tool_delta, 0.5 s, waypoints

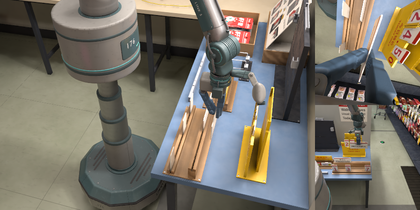R 164 797 828, 0 100 0, 95 0 -30, 2. Base. Camera 1044, -3 67 74, 100 4 0

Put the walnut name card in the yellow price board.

R568667411500500500498 B500500500
